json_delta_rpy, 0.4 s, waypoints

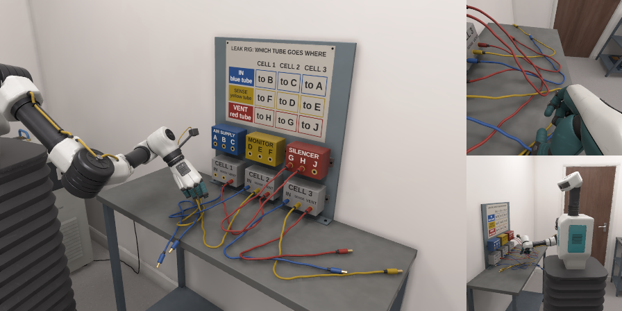R 333 -578 104, 42 -17 -89, -58 -81 -12, 11, tips 18 28 106, 17 65 108, 6 43 74, -10 40 66, -21 39 60. Base. Camera -572 -1091 636, 85 38 -36, 41 -91 1

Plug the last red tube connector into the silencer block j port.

{"arm": {"position": {"x": 0.8, "y": -1.4, "z": -1.0}, "grip": 0.12, "thumb": {"thumb_x": -0.3, "thumb_y": -0.4, "thumb_z": 0.0}, "index": {"index_x": -0.1, "index_y": 0.2, "index_z": -0.3}, "middle": {"middle_x": 0.0, "middle_y": 0.1, "middle_z": 0.0}, "ring": {"ring_x": -0.1, "ring_y": 0.4, "ring_z": -0.5}, "little": {"little_x": -0.3, "little_y": 0.3, "little_z": -0.6}}, "base": {"forward": -4.8, "left": -18.1, "turn_left": 0.0}}
